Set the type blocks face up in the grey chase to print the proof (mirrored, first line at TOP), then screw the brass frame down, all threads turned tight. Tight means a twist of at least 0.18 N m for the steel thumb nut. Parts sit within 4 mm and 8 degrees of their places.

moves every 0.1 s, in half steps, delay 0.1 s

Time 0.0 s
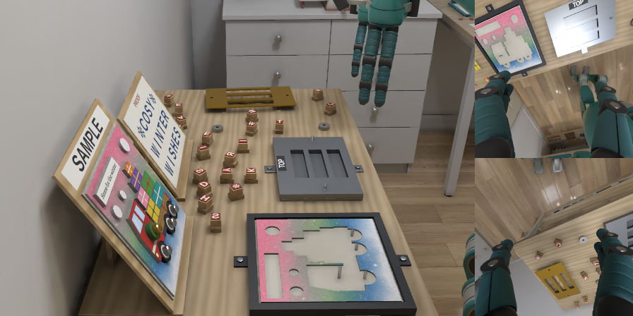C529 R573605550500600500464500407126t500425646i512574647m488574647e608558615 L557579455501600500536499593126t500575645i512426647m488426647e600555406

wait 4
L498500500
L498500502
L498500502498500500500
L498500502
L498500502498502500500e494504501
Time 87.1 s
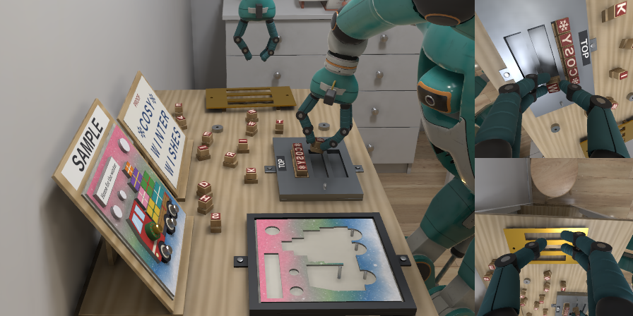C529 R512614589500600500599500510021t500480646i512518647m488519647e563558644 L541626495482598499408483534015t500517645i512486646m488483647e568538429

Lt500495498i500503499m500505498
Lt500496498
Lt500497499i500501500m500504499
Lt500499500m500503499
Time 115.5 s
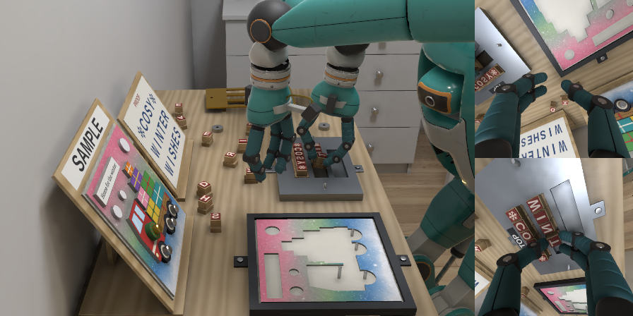C529 R541629484487599496593511465015t500483646i512516646m488515647e529572559 L513614446500600500441500419021t500520646i512482647m488482646e579540413

R492504501500500476500
R494506501500500488500i500497499
R500506502
R500504502
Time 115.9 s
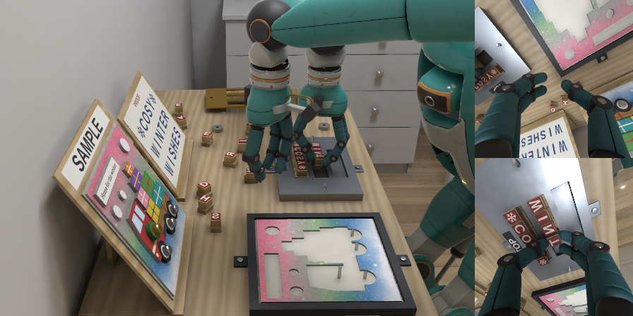C529 R540630485501600496594498465015t500483646i512516647m488515647e529575561 L513614446500600500441500419021t500520646i512482647m488482646e579540413

R500502502
R500502500
hold
hold
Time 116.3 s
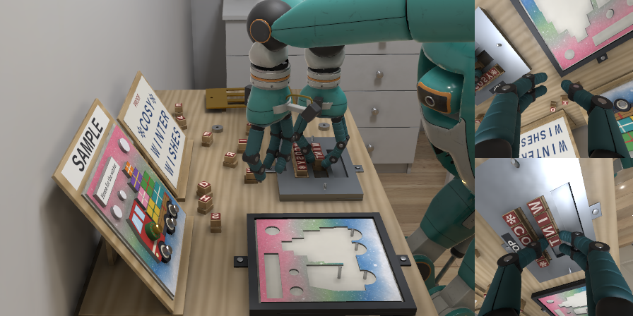C529 R540630485501600496594498465015t500483646i512516647m488515647e529575561 L513614446500600500441500419021t500520646i512482647m488482646e579540413

Ri500497498
hold
Rt500499499i500500499m500503500 Lt500503500i500496500m500496500
Rt500498499i500500499
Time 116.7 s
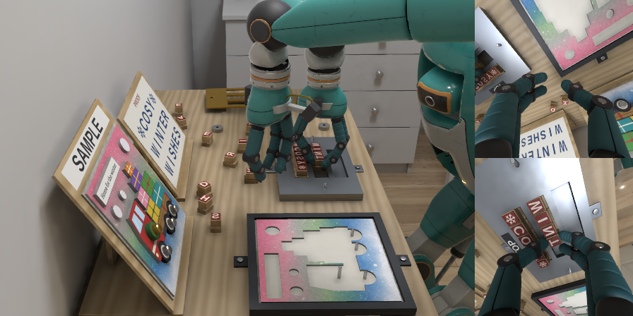C529 R540630485501600496594498465016t500483646i512516646m488516647e529575561 L513614446500600500441500419022t500520646i512481647m488481646e579540413

Rt500498499i500501499
Rt500498499
R500496500i500501500 L498500502
R500480500t500499500i500502501e500480500 L495500517
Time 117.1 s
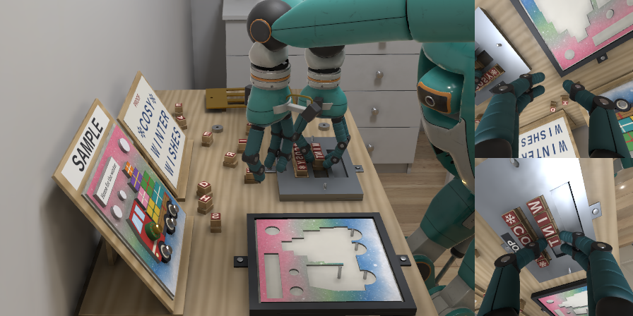C529 R540630485501600496594498465019t500481644i512517645m488518647e529575561 L513614446500600500441500419028t500523646i512478647m488478647e579540413

R499460504500502500500 L488502535500500502500
R496440515500516500500t500500501 L478502559501500504500
R495432531502532500500 L471502578503500504500
R491454552502556498500 L466504595503500506500
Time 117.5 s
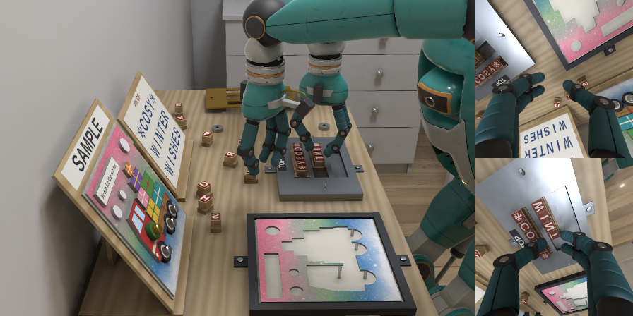C529 R539618488500600496589498454021t500480645i512518646m488518647e529568564 L508614458498600501441500419028t500523646i512478647m488478647e573541420

R487480569501576496500 L461504606503500506500e452500573
R485494578501584496500 L458504613503500506500
R485496578502584498500 L458504611503500508500
R487498577504584497500e503488577 L462508608503500508500
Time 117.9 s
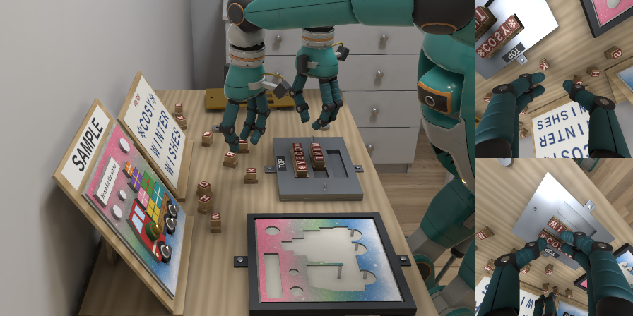C529 R537616502500600497554497416021t500481645i512518646m488518647e528566580 L501615479494600503441499419028t500523646i512478647m488478647e563542436

R487496577504586497500e509480574 L460504608503500508500
R487496577502586498500 L460504608503500506500
R485496578502586498500 L461506606503500506500
R487496577502586498500 L468520587503500506500
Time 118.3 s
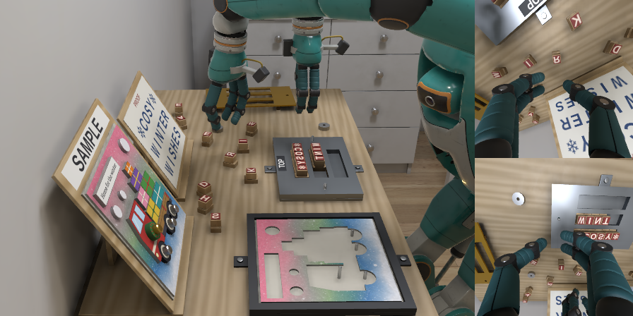C529 R534615519500600498492498400021t500481645i512518646m488518647e530563597 L492616503490599505441498419028t500523646i512478647m488478647e555548457

R486494573502582500500 L476530559
R489496565502572500500 L483530533
R491498554502560500500 L492524514500500502500
R492498538502544500500 L496514503
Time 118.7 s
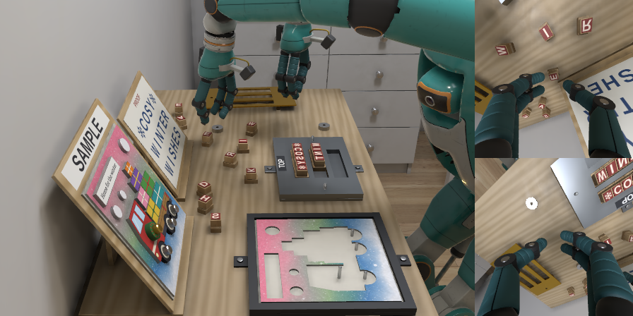C529 R531614534500600499439499421021t500481645i512518646m488518647e535561610 L487622515488599506441498419028t500523646i512478647m488478647e553554466

R496498523502526500500
R498500511500512500500
hold
hold
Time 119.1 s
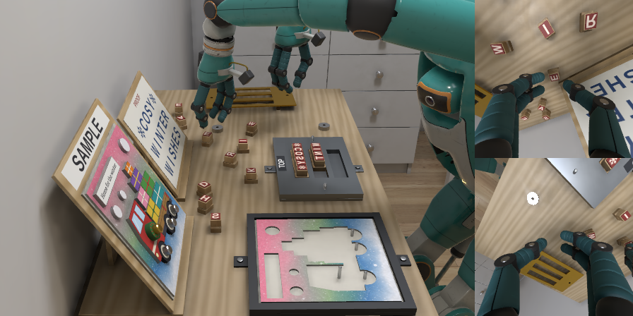C529 R530614539500600500426500433021t500481645i512518646m488518647e537561613 L487623515487599506441497419028t500523646i512478647m488478647e553554466

hold
L498514498500502500500
L498528498
L496538499500502500500
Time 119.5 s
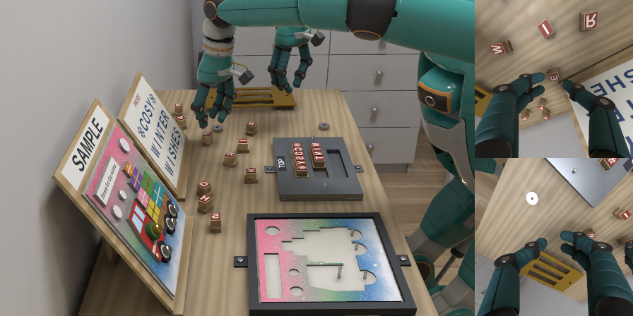C529 R530614539500600500426500433021t500481645i512518646m488518647e537561613 L487626515487599506441497419028t500523646i512478647m488478647e553556466

L496538499500504500500
L496532501
L498522500
L498510500
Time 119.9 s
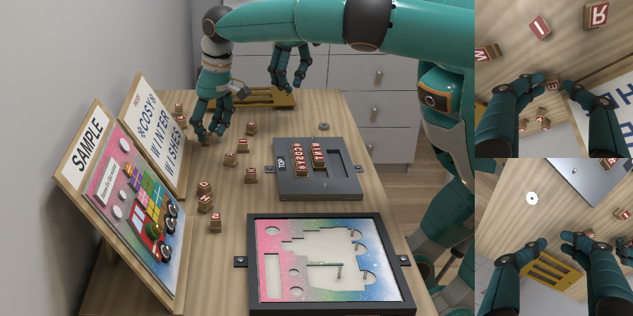C529 R530614539500600500426500433021t500481645i512518646m488518647e537561613 L486632515488599506439498421028t500523646i512478647m488478647e552560466

hold
hold
hold
Lt500494500i500506500m500505500
L500500500
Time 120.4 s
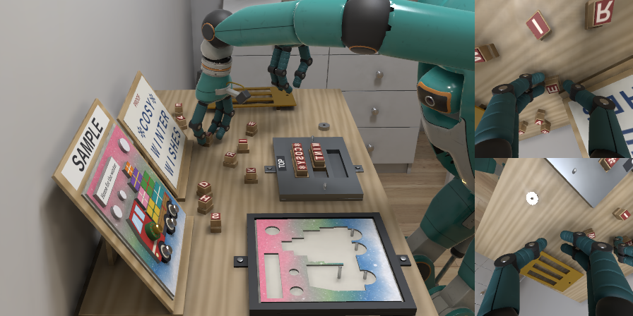C529 R530614539500600500426500432021t500481645i512518646m488518647e537561613 L486633515488599506439497421027t500522646i512479647m488478647e552560467

Lm500505500
Lt500496499m500502500
L502488500t500492497i500506498m500505498
L504470499t500499500i500501500m500502500
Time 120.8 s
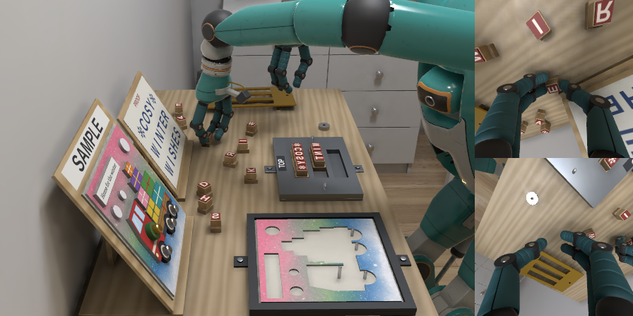C529 R530614539500600500426500432021t500481645i512518646m488518647e537561613 L486632515488599506439497421015t500516645i512484647m488483646e552559466

L509448494500502500500t500501500
L518432489500506502500m500502500
L537436477498518502500t500501500m500503500
L562458459497538505500
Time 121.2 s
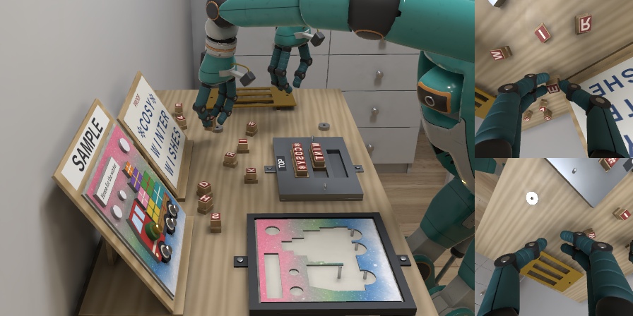C529 R530614539500600500426500432021t500481645i512518646m488518647e537561613 L490620512487599507434496425016t500517646i512485647m488483647e555550460

L580478446495552505500e537442398
L594490433493564507500
L603498428493572507500m500502499
L611502424493574509500
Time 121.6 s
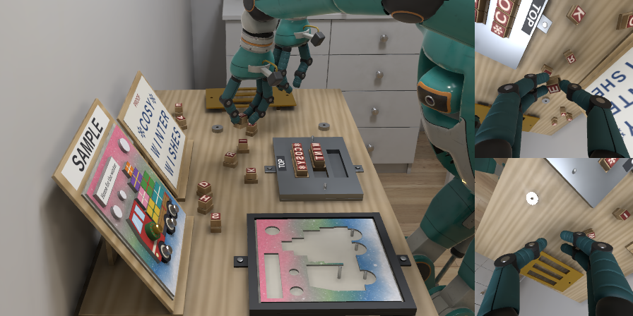C529 R530614539500600500426500432021t500481645i512518646m488518647e537561613 L513616496484598510406488468016t500518646i512485647m488484647e564539436

L609502427491574510500m500502499
L611502426490574510500
L606506429490572510500t500499500
L584528443491558508500t500498499e561510429
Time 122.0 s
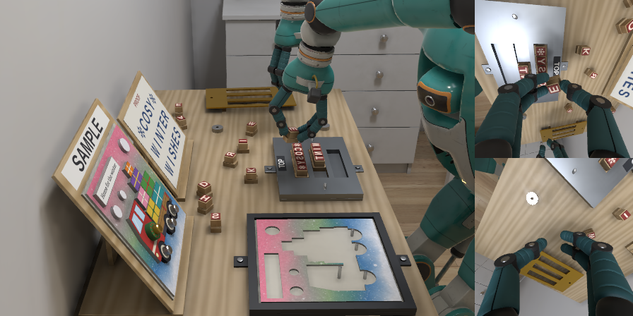C529 R530614539500600500426500432021t500481645i512518646m488518647e537561613 L535617480481597512405479522016t500518646i512485647m488485647e580538413

L556548460495538505500e535518457
L527546481498520500500
L509534494
hold
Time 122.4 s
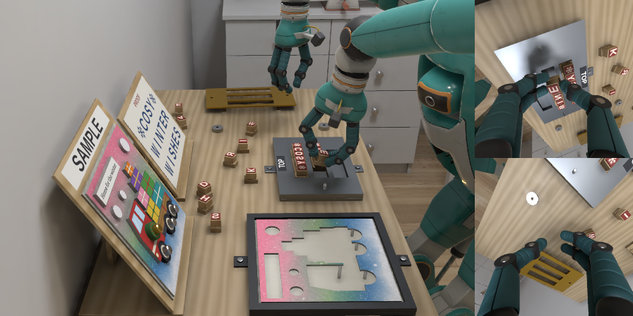C529 R530614539500600500426500433021t500481645i512518646m488518647e537561613 L541626477482597514409478534016t500517645i512485647m488484647e585542406

L500504500t500498500
hold
hold
R500500500
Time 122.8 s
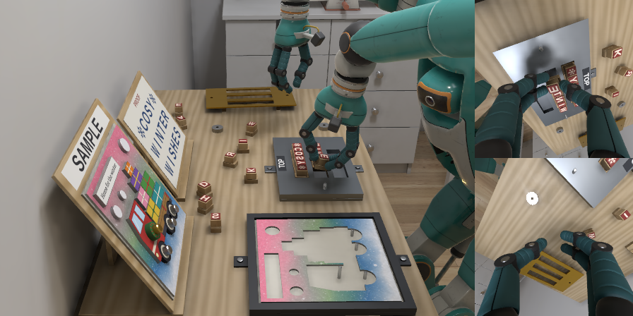C529 R530614539500600500426500432021t500481645i512518646m488518647e537561613 L541626477482598513408479534015t500517646i512485647m488484647e584542407

hold
hold
L498508513497504496500
L497514521495508495500t500498499
L498514514497508496500
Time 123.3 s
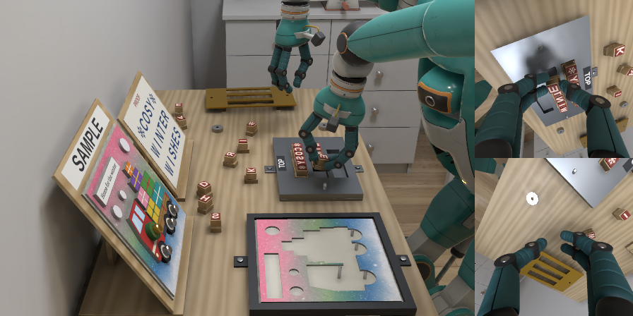C529 R530614539500600500426500432021t500481645i512518646m488518647e537561613 L541628479485598512409481537015t500517646i512485647m488484647e581543409

L499508504500502498500m500503499
L502506500500500498500
L504504499499500494500
L498502500499500482500
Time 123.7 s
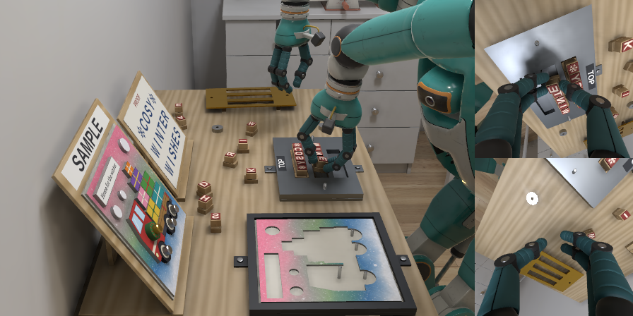C529 R530614539500600500426500432021t500481645i512518646m488518647e537561613 L541629479489599512409486538015t500517645i512485647m488484647e580543410

L494502501502500473500
L494504501502500477500
L496506501500500486500
L498506502
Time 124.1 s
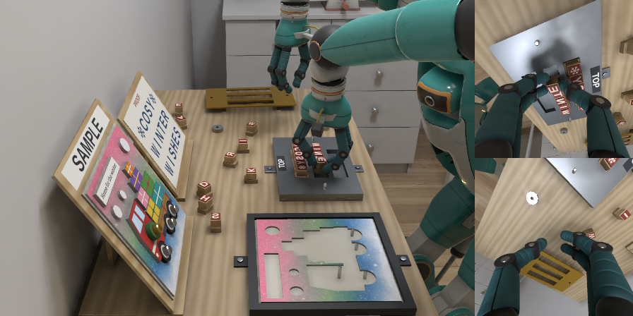C529 R530614539500600500426500432021t500481645i512518646m488518647e537561613 L540630480504599512408499538015t500517645i512485647m488484647e576546413

L501506504500500500500
hold
L500500500500500502500
L500500500
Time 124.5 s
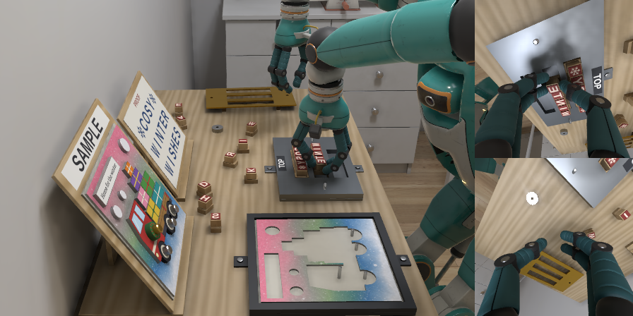C529 R530614539500600500426500432021t500481645i512518646m488518647e537561613 L540631480503599512408498538015t500517645i512485647m488484647e576546413

hold
hold
Lt500502500i500497500m500500499
hold
